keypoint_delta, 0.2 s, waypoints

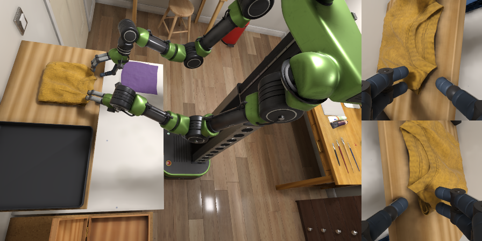R -165 865 599, -73 56 -39, -62 -78 2, 36, tips 0 -27 145, 12 26 146, -12 26 146. L -160 865 453, -76 56 33, 61 79 6, 36, tips 0 27 145, 12 -26 147, -12 -26 147. Base. Camera 2041, 23 89 40, 97 -25 0

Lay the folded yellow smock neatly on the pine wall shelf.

R487500498498499500503507500t500500500i500500500m500500500 L488501501498497499503505500t500500500i500500500m500500500
